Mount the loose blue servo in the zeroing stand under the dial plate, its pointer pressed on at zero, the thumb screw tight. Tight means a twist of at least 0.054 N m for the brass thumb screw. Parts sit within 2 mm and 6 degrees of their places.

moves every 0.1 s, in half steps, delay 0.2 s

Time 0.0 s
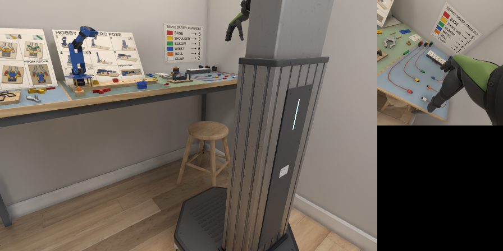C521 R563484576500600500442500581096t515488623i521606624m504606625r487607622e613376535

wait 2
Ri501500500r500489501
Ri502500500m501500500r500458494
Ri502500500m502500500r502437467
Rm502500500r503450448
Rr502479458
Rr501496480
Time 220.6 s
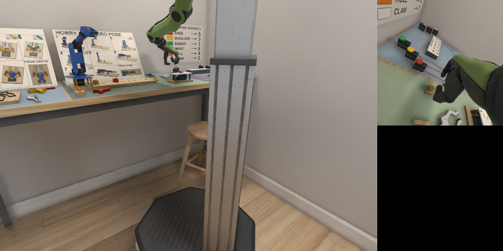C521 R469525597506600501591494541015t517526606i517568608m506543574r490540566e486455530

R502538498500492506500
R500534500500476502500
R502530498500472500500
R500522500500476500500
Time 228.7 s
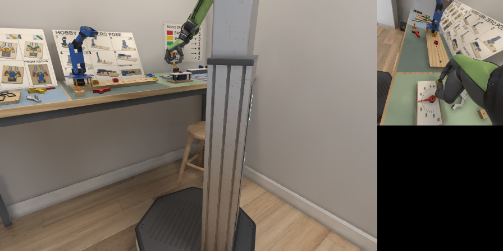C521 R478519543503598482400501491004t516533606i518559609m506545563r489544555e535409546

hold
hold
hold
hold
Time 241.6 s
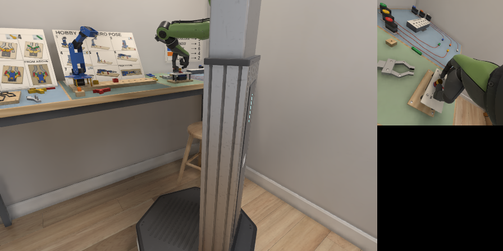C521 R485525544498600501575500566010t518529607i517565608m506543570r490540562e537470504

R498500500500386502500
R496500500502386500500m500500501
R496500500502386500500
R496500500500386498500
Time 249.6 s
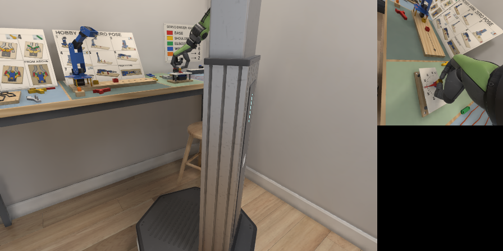C521 R484525545499600502401499512004t518533606i518559608m507544571r490541563e553420535

R504498500500612498500t501505498i501493497m500500497r500501497
R504500500502614502500
R504500500502616504500m500500497r500501497
R502500498500614502500
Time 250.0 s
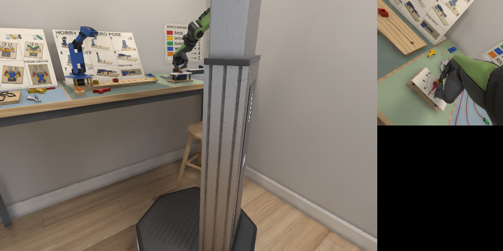C521 R485525545503600499431503573003t518533606i518559608m507544567r490541559e558428528

R500500500498614500500
R500500500498614498500t500506498m500501498r500501498
R502500502500612498500
R502500500502612498500
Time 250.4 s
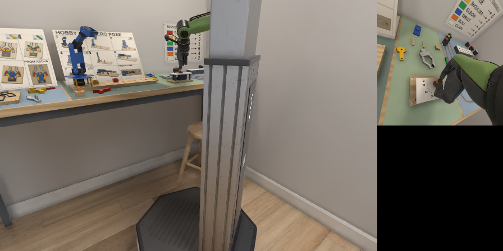C521 R485525544499600497506503600003t518533606i518559608m507544565r490542557e557452511

R502500498508614499500
R502500498510590499500
R502500502508546499500
R504500503
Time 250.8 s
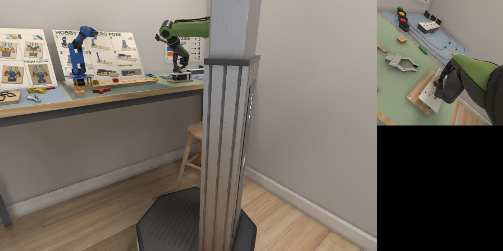C521 R485525543497600501575501566004t518533606i518559608m507545563r490543555e539469504

hold
R504500503500500498500
hold
hold
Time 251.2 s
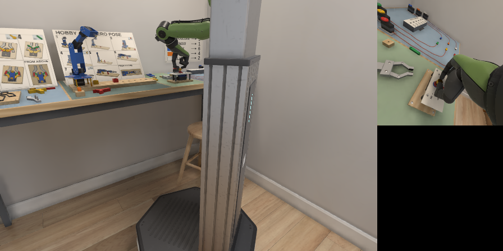C521 R485525543498600503582500557004t518533606i518559608m507545563r490543555e535471503

hold
Rt500503499i500496499
Rt500501500i500499500
Rt500498500i500502500
Rt500497501i500503500
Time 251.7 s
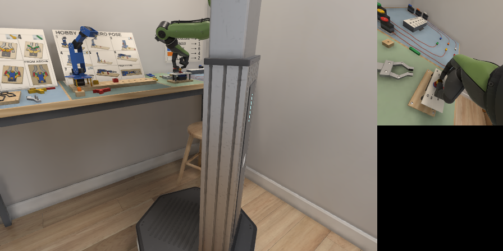C521 R485525544498600503582500557004t518533606i518559608m507545563r490543555e534471504

Rt500496500i500504500
hold
Rt500499499i499503499m500500502r500499502
Rm500499505r500499505
R500500502496476500500t500501500i500501500m500498507r500497506
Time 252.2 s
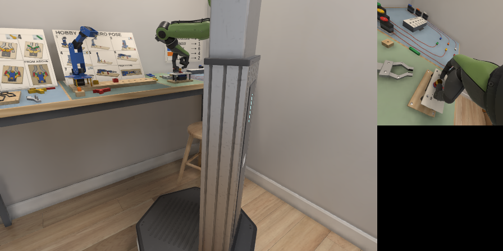C521 R485525544499600503582499557010t518529606i518563608m507545563r490543555e534471504

R500500504492432499500m500499507r500498506
R500500504492400499500m500500505r500499505
R500498502496388500500m500501503r500500504
R498500500500386500500m500500502
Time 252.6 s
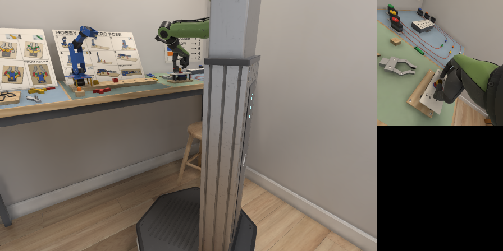C521 R485526544499600500569501572009t518530606i518565608m507543570r490540562e539469504

R498500500502384500500
R496502500502384500500
R496500500500386500500
R496500500498386500500
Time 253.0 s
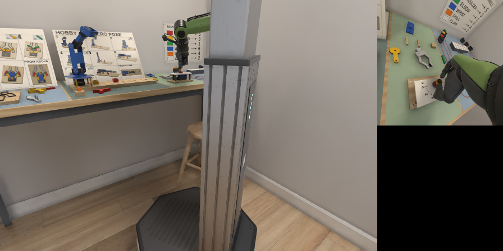C521 R485525545501600498496502600009t518530606i518565608m507543574r490540566e556453511

R496500500496386499500
R494502499498386500500
R496502499505386505500
R500498498505410509500
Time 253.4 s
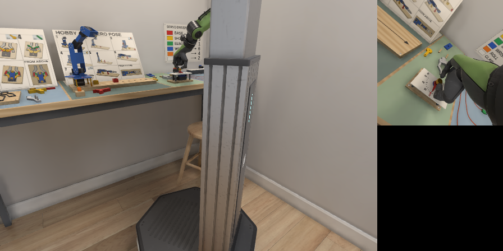C521 R485525545503600499425503566009t518530606i518565608m507543574r490540566e558429528

R502496500503454508500
R502496500500486502500
hold
hold
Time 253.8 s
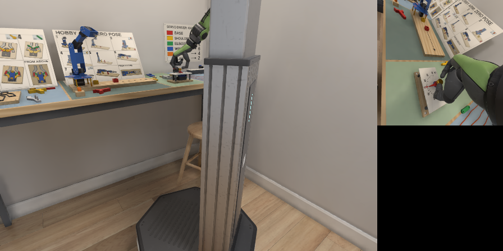C521 R484526545498600503401498512009t518530606i518565608m507543574r490540566e553420535

R500500500500502500500
R500500500t500505500i500495500
hold
Ri501495500
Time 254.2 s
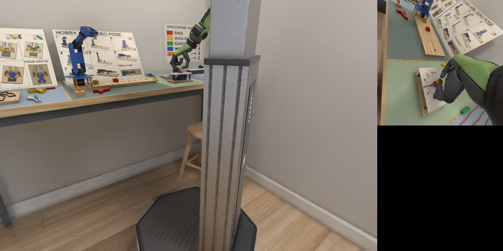C521 R484525545499600503401498511009t518530606i518565608m507543574r490540566e553420535

Rt500501500i501494500
Rt500499499i500498498
Rt500501498i500497497m500500498r500501498
R500504500498524496500m500500497r500500497
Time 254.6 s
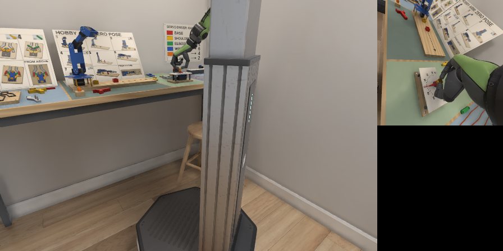C521 R484525545499600503401498511003t518533607i518560609m507543574r490540566e553420535

R500504502495568493500t501504499i501496499m500500497r500500497
R502500502495602493500m500500497r500500497
R504500501498614498500t501504499i501494499m500500497r500500497
R504502500500614502500t501505498m500500497
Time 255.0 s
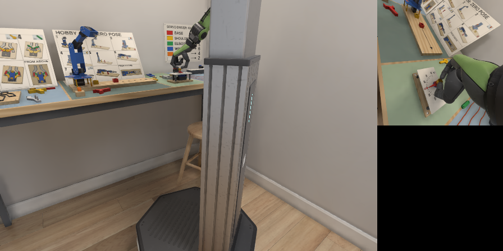C521 R484526545502600501405501531003t518533605i518560607m507543571r490540563e554422534

R504502498502614502500t500506497i500494498m500500497r500501497
R504502498500616502500
R502502498498616500500m500500497r500501497
R502502500498616498500
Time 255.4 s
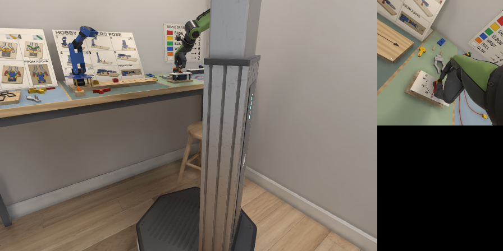C521 R485525545501600499456502590003t518533606i518559608m507543567r490541560e560439520

R502502500498616498500
R502502498502616500500m500501498r500501499
R501502496506614501500
R500502496508590499500
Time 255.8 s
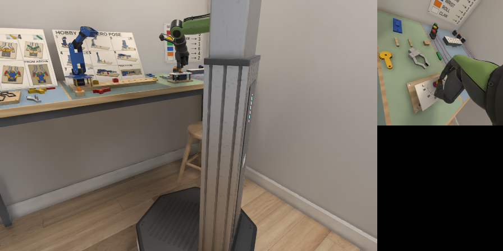C521 R485525544499600497535503594003t518533606i518559608m507543565r490542557e549462507

R500502498506548497500
hold
R502502500500502500500
hold
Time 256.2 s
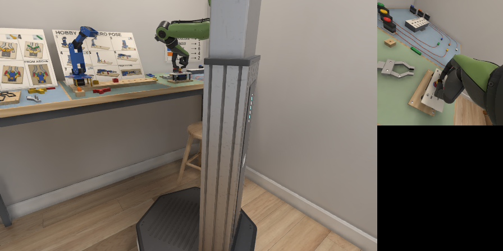C521 R485525544498600503582500557003t518533606i518559608m507544563r490542556e535472504

Rt500503499i500497499
Rt499500500i500499500
Rt500498500i500501500
Rt500496501i500503500
Rt500496500i499504500
Rt500498500i499504500m500500501
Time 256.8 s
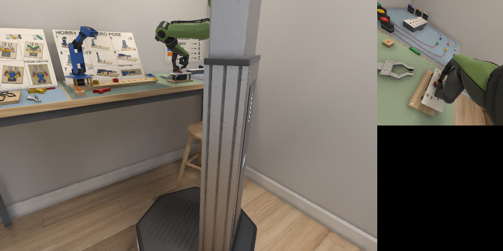C521 R485525543499600503582499557004t518533606i518559608m507544563r490543556e534472504

R500500500m500499505r500498505
Rm500500506r500499505
R502500502496476500500m500500506r500499505
R501500506492434499500m499500506r500499505
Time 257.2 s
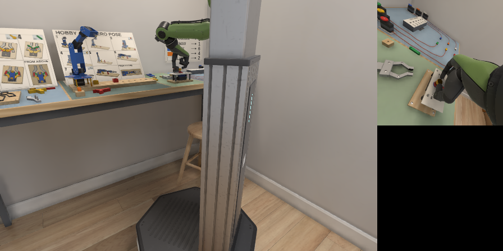C521 R485526543499600503582500557010t518529606i518564608m507544565r490542557e534472504

R501498506492400499500r500499505
R500498504496388500500
R500500500500384500500m500500502
R498502500502384500500
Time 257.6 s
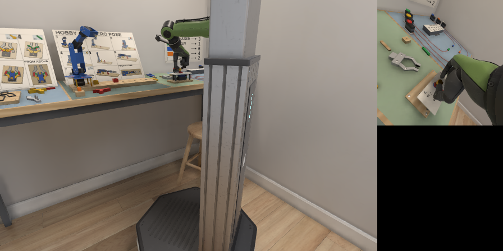C521 R485526544499600498554502584010t518529606i518564608m506543572r490540564e543467505

R496502500502386500500
R496500500500386500500
R496500500498386500500
R496500500496386499500
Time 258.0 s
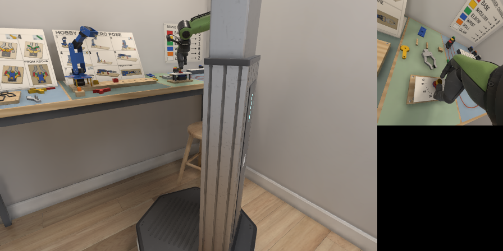C521 R485526545502600499476502597010t518529606i517564608m506543574r490540566e559447515

R494500499498386500500
R496500499505384505500
R500498498507410509500
R502496500505454507500
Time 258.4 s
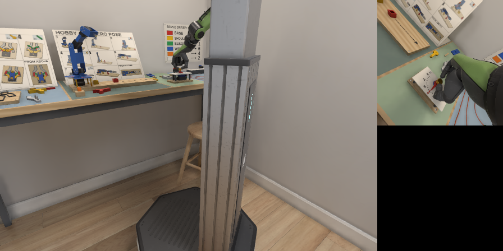C521 R484526545503600500413503550010t518529606i517564608m506543574r490540566e556425531

hold
hold
R500500500500500500500
hold
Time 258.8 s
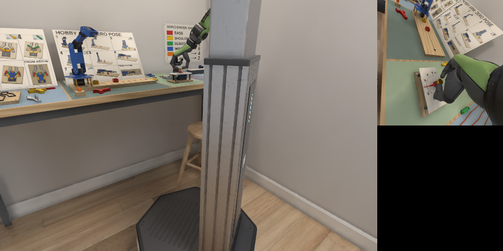C521 R484526545498600504401498511010t518529606i517564608m506543574r490540566e554421535

hold
Rt500505500i501495500
hold
Ri501494500
Rt500499500
